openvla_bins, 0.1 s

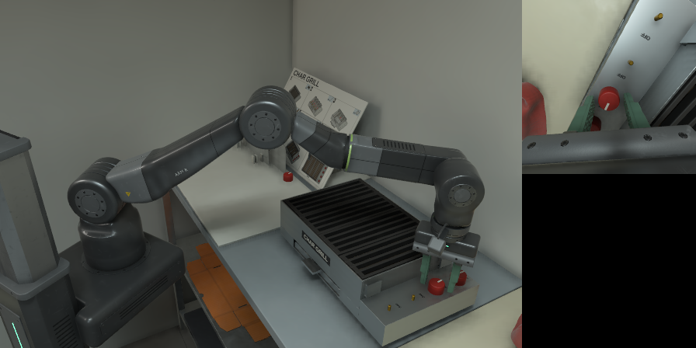R 357 216 938, 2 88 48, -87 -23 44, 42. Base. Camera 1603, -2 -87 -48

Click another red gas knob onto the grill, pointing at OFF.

126 115 124 128 129 129 97 128 128 128
